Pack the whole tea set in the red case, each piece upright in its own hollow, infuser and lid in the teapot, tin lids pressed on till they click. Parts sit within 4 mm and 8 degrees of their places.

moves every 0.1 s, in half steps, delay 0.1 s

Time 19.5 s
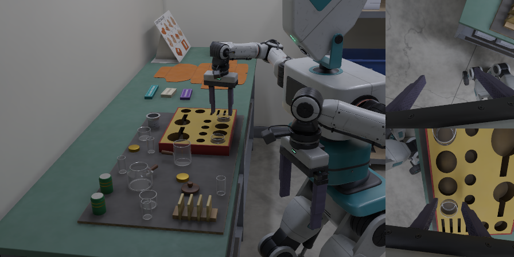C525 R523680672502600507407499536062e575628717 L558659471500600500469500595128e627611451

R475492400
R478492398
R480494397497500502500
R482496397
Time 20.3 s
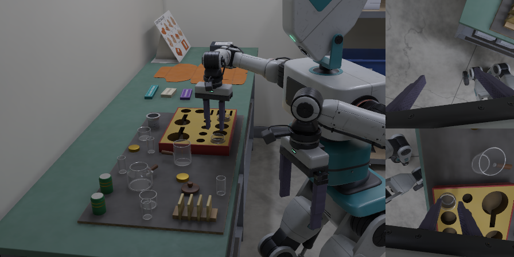C525 R514677623502600505407500536042e529627694 L558659471500600500469500595128e627611451

R493500396496500500500
R496500396
R499500397497500502500e451492411
R500502396497500502500e458490408
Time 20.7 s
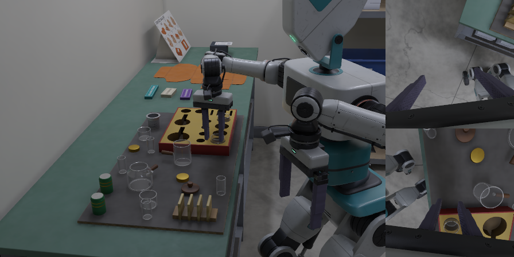C525 R514677600501600503407500536042e515626674 L558659471500600500469500595128e627611451

R500502396497500502500e466490405
R503504396
R506504397496500500500
R509506398
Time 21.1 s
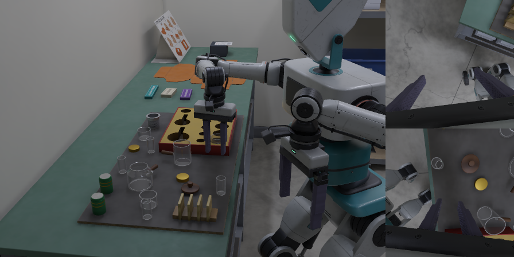C525 R514678576501600502407500537042e509624651 L558659471500600500469500595128e627611451

R509510398497500502500
R509512409497500502500
R508516431
R507514458
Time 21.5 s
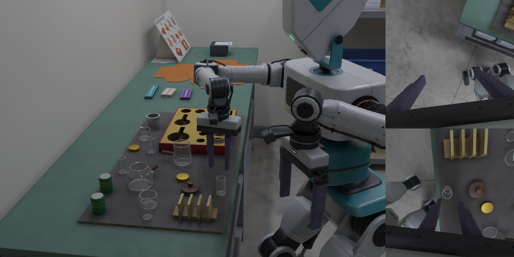C525 R516681559501600502407500537042e508625632 L558659471500600500469500595128e627611451

R503506482497500502500
hold
hold
hold
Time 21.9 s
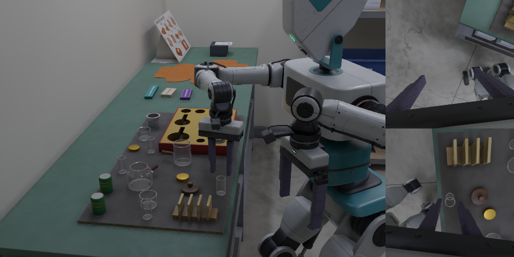C525 R517681557500600500407500537042e508625631 L558659471500600500469500595128e627611451

R499518503
R498534504
R499540503
R501538502
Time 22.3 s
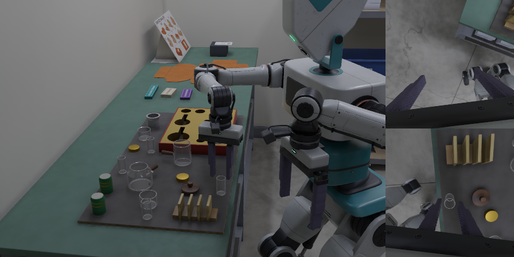C525 R516687558500600500407500537042e508628632 L558659471500600500469500595128e627611451

R500530500
R500520500
hold
R500502500
